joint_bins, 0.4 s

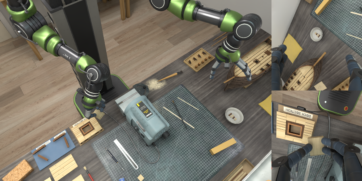R joints -20 -11 95 -40 -84 -86, 390 -183 111, 1 1 -100, -35 94 1, 19, tips 0 -18 143, 12 18 145, -12 18 146. L joints 15 26 73 11 -110 16, 658 353 253, 45 12 -88, -75 -49 -45, 126, tips 0 75 145, 12 -74 147, -12 -74 147. Torso joints 843. Base. Camera 809 -265 934, -42 31 -85, 59 81 0

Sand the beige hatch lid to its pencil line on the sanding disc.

82 171 84 147 78 198 9 128 128 128 128 128 128 128 128 128 128 128 128 128 128 128 255 128 128 128 128 128 128 128 128 128 128 128 128 128
